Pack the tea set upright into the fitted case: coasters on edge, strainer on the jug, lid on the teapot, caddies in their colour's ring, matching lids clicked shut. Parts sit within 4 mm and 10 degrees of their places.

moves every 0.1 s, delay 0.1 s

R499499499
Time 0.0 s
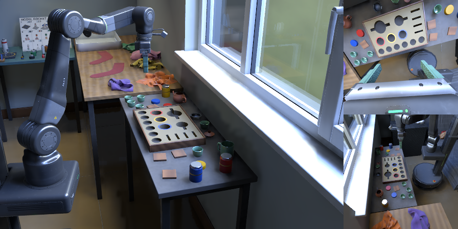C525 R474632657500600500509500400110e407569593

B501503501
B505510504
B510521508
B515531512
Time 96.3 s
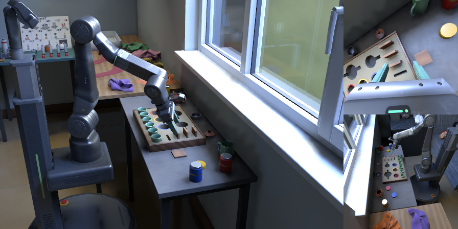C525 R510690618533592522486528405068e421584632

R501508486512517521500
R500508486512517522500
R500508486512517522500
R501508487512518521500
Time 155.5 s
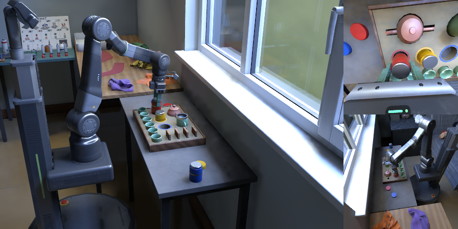C525 R484694695490599497528500404050e423586656

R500506499
R500505500501500498500
R501504500501500497500
R498505499502500494500
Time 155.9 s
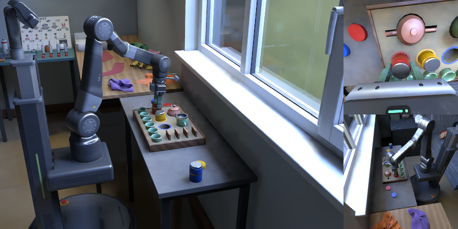C525 R485696695492600498528500404050e423587657

R496508498502500492500
R496511498501500494500
R499513499501500498500
R500509500
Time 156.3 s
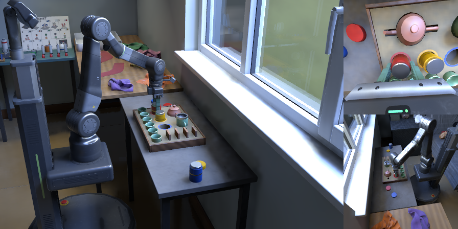C525 R483701695500600500528500404050e421586656

hold
hold
hold
R499500499500500500511
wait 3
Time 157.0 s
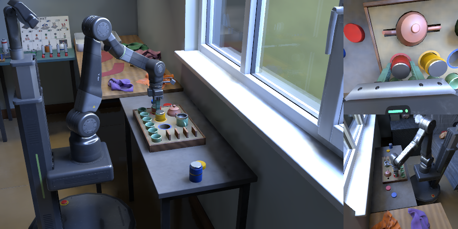C525 R484702695500600500528500404050e422586656

hold
R500499500
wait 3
R500490499
R500479499
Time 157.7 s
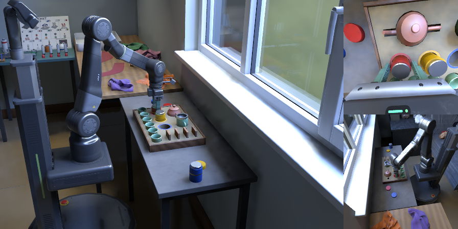C525 R483702695500600500528500404061e421586655

R500463498
R501453494
R506459478
R512473461
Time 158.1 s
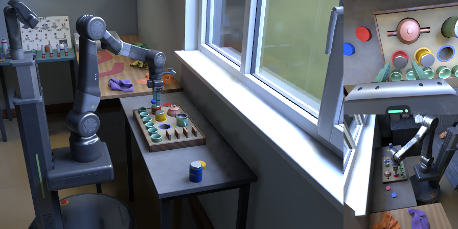C525 R484685693500600500528500404061e414584647

R515484451
R516490448499500500505
R516494447
R516496447
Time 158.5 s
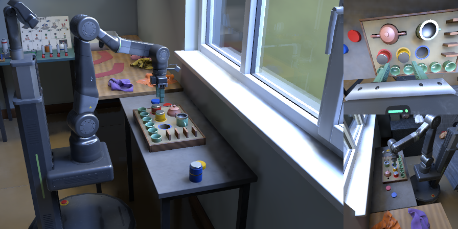C525 R491678671500600500528500404061e412583641

R516498447
R516499447
R516501447
R516502446
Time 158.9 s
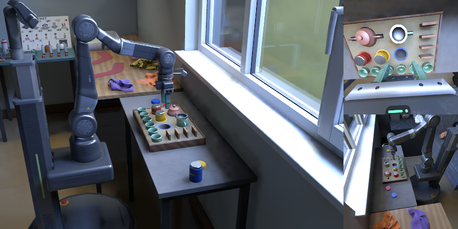C525 R498677648500600500528500404065e414583639

R517502446
R516502447
R516504447
R516504447
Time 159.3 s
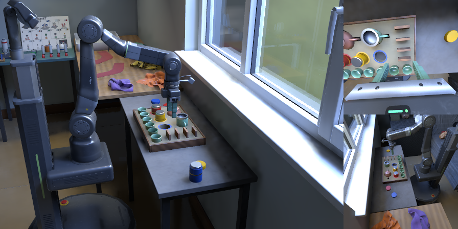C525 R506678625500600500528500404066e423584636

R517505447
R516505447
R516506447
R516506448
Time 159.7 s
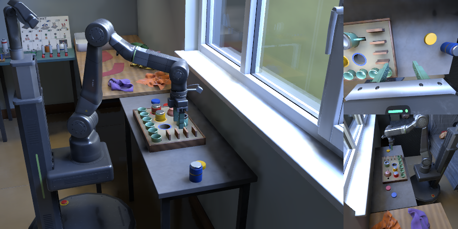C525 R513680602500600500528500404066e434587629

R516507448
R516507448
R515508448
R515509449
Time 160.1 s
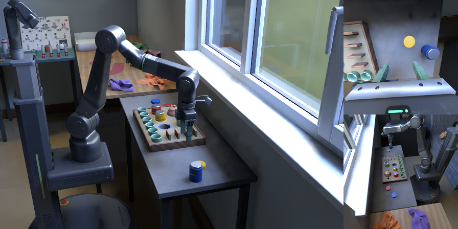C525 R521683579500600500528500404066e447594619

R515511450
R514513454
R509513468
R505510483
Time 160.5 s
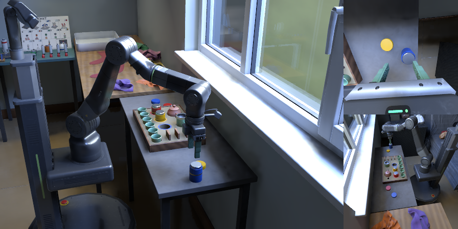C525 R528689558499600500528500404066e457602609

R501504494
R499501499
hold
hold
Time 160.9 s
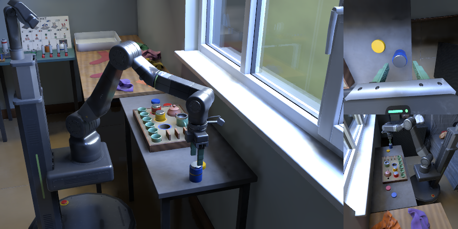C525 R528691555500600500528500404066e458603607

hold
hold
hold
R499499502
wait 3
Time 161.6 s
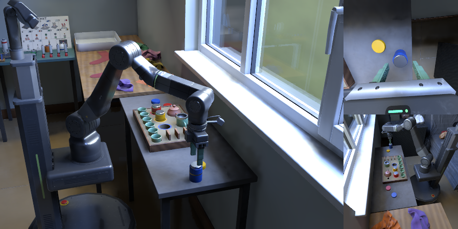C525 R528691555500600500528500404066e458603608

R499509502
R499519503500500499500
R499524503
R499523501
R499517500
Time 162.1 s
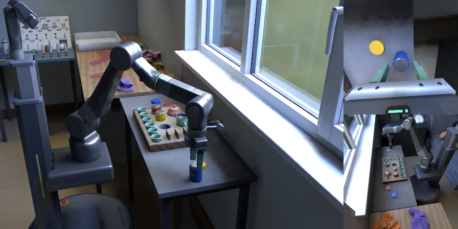C525 R528699556500600500528500404066e460604607

R499510500500500500474
R499504501
R499502501
hold
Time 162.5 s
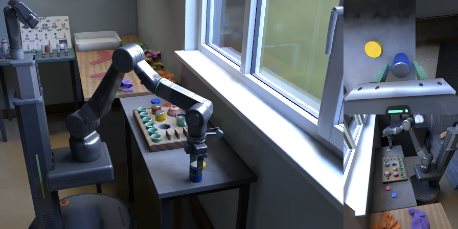C525 R528704556500600500528500404066e461605606

hold
hold
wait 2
R498490502
R497480505
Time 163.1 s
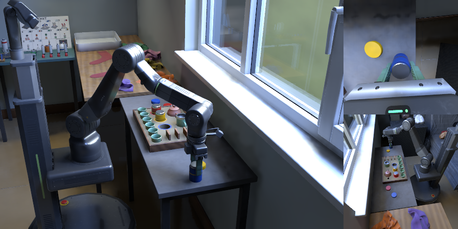C525 R528704556500600500528500404050e461605607

R493471519
R489469534499500501500
R486473543
R484480547500500502500
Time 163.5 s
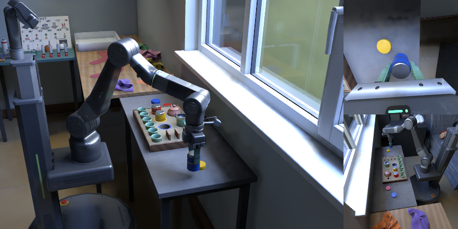C525 R525692566500600499528499404050e452597615

R483484549
R483487550500500502500
R483489551
R484491551500500502500
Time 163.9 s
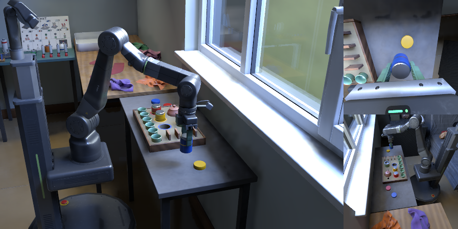C525 R518686588497600498528499404050e441590626

R483493551
R483495552500500501500
R483495552500500501500
R483497551500500502500
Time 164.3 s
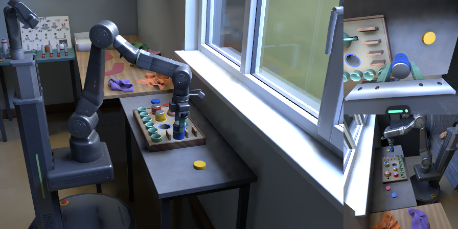C525 R510683610496600497528499404050e430586634

R483499551
R484501551501500502500
R484503551
R484507551500500501500
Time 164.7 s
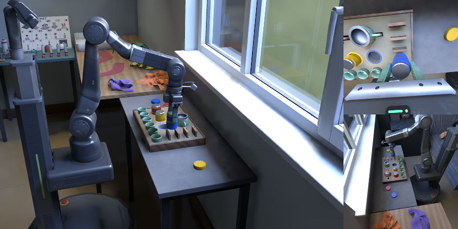C525 R503683633493600497528499404050e423585639

R484512549500500501500
R486517544500500502500
R491518529
R496515513
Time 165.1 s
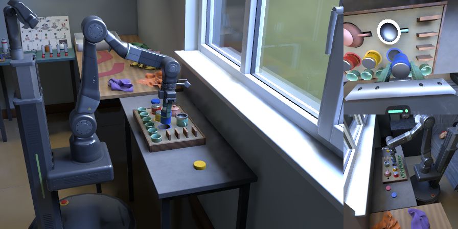C525 R496689652491600496528499404050e423585644

R499508504
R500502501
hold
hold
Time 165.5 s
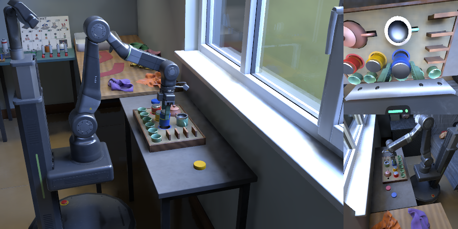C525 R496693654491600497528499404050e424585644

hold
hold
hold
R500500499
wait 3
R500501499
R500504499
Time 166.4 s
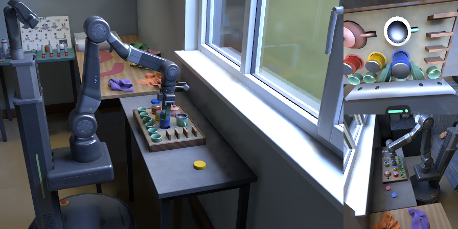C525 R496693654491600497528499404050e424585644

R499506500
R499506500
R500505500501500499500
R501504500501500497500
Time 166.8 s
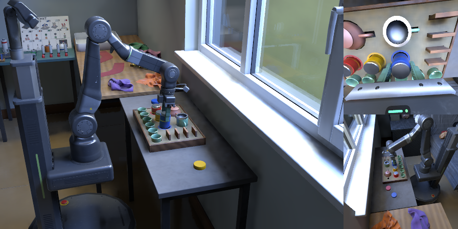C525 R496695654491600497528499404050e426585645

R498505500502500494500
R496508499502500492500
R497512499501500494500
R499513500
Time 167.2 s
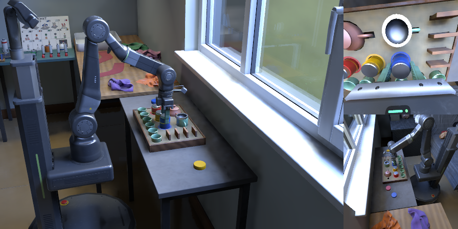C525 R495699654500600499528499404050e423585644

R499509500
hold
hold
hold
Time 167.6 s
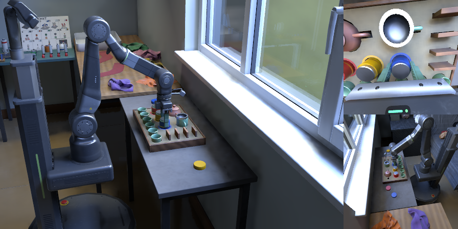C525 R495702654501600499528499404050e424585644

R500500499500500500511
hold
hold
hold
hold
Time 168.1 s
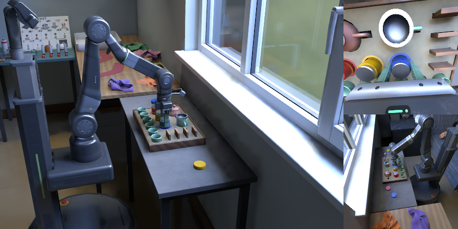C525 R495702654500600500528499404061e424585644

R499499500
hold
hold
R500500500
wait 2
R499490500
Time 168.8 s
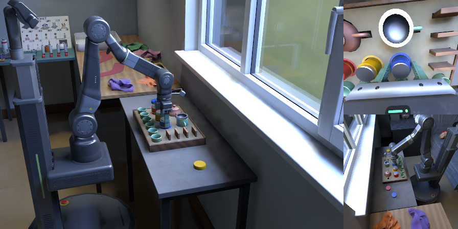C525 R495702654500600499528499404061e424585644

R499478500
R500463501
R500454505
R500459521
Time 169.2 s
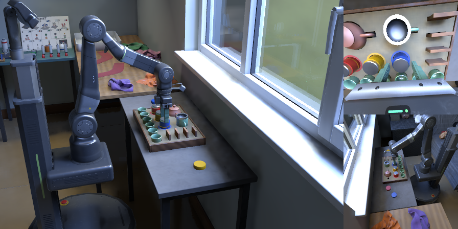C525 R496690654501600499528499404061e416583641

R501472538500500500505
R502487549
R502497553
R502504554
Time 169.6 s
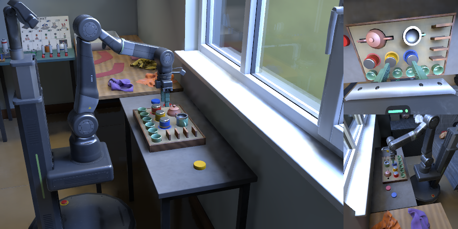C525 R496680671501600499528499404065e417584645

R501508554
R501511554
R502513553
R502516552
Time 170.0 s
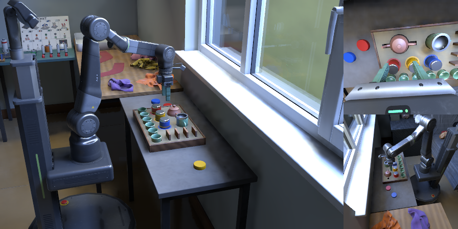C525 R496683695501600499528499404066e424587656

R502518551501499500500
R502521550
R502524548
R502529544
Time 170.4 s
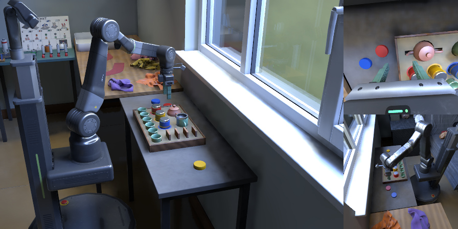C525 R497692718501600499529499404066e432593671

R501532537
R500527523
R500518510501500500500
R500508502
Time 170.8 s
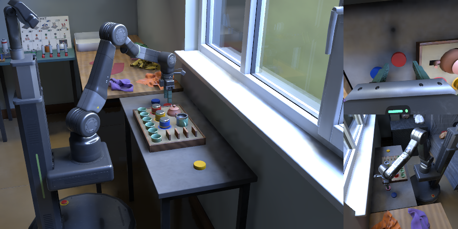C525 R498704732500600499529499404066e437599681

hold
hold
hold
hold
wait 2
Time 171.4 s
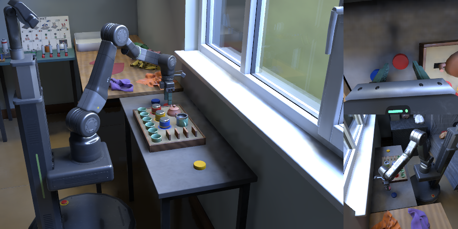C525 R498706732500600500529499404066e437599681

R499499498
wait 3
R499505499
R499512499
R499514500
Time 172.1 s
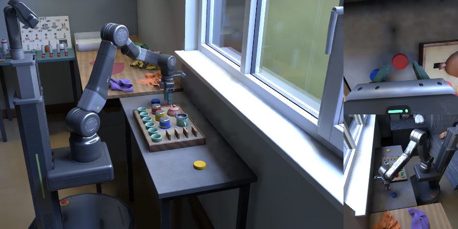C525 R497707732500600500529499404066e437600682

R499512499500501500475
R499508499
R500503499
hold
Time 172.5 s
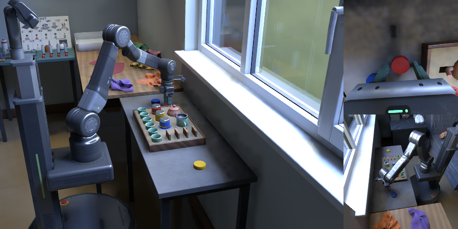C525 R497712732500600499528499404066e439601684

hold
hold
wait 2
R499490499
R498480497
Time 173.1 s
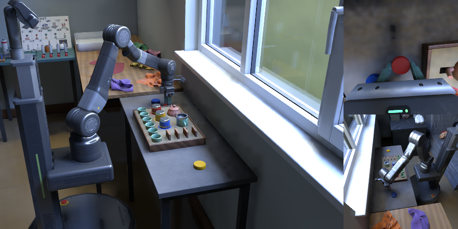C525 R498712732500600499528499404051e438601683

R495468488
R492461478
R488463468
R485470462500499501500
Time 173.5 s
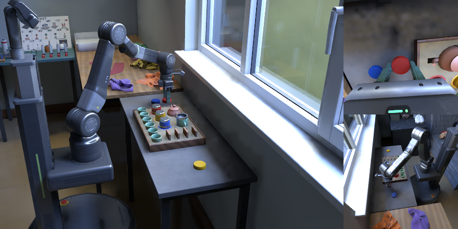C525 R495698726501600500528500404051e431593672

R483477457
R482483454500500500500
R482490453
R483496456
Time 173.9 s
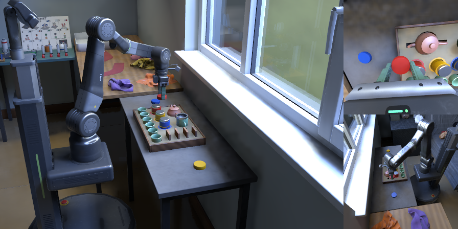C525 R488689706500600500529500404051e421586656

R488502469
R493507483
R497506493
hold
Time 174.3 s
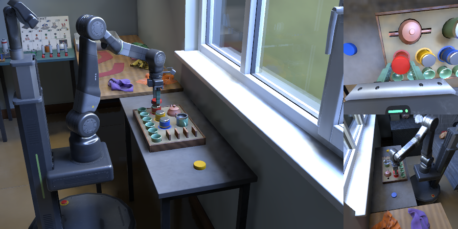C525 R484690695500600500529500404051e417585651

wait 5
R500500500
hold
R500500500
hold
hold
R499503499
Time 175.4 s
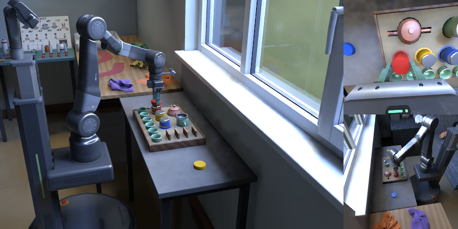C525 R484691695500600500529500404051e417585652

R498506499
R499507499
R500506499
R500505499
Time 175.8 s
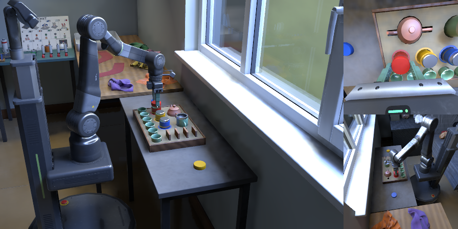C525 R483693695500600500529500404051e418585652

R499505499500500500510
hold
hold
hold
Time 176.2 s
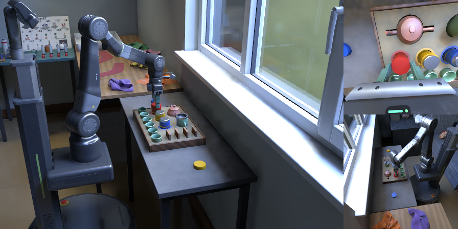C525 R483695695500600500529500404061e419585653

R500499500
R500493500
R500488500
R500490499
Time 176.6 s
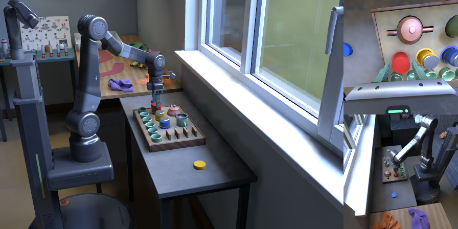C525 R483692695500600500529500404061e418585652

R500495499
R500498500
hold
hold
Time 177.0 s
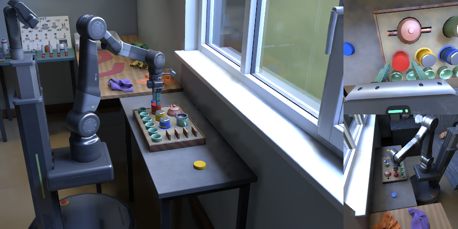C525 R484691695500600500529500404061e417585652

R500500499500500500471
hold
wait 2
R499499500
hold
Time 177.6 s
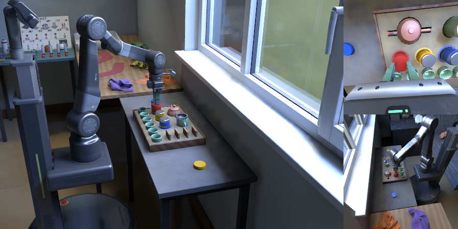C525 R483691695500600500529500404032e417585652

R500500500
R500504499
R500506499
R500504499
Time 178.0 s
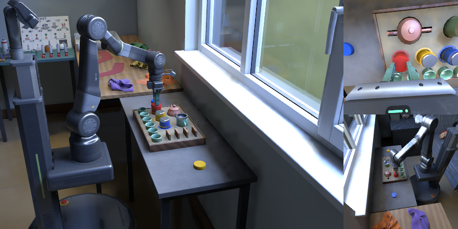C525 R484693695500600500529500404032e418585652

hold
hold
R499506500
R499511500
R499514500
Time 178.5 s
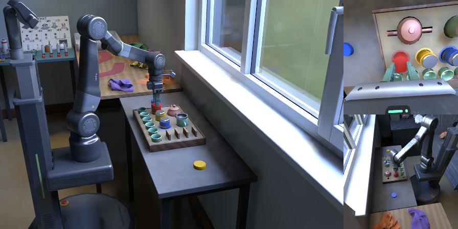C525 R484693695501600500529500404032e418585652

R499516500
R499517499
R499515499
R499509499
R499503500
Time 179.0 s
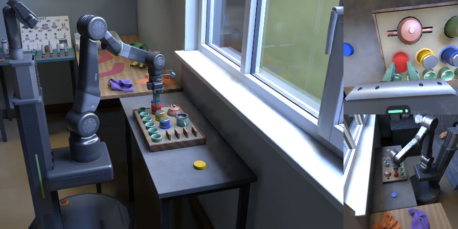C525 R484693695501600500529500404032e418585652

R499502500499500500500
hold
R499502499
hold
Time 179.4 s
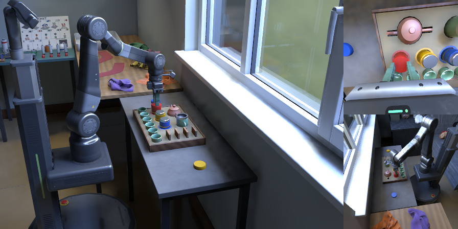C525 R483693695501600499529499404032e418585652

hold
R499494504
R498487511
R498486527
R497490542500500500534
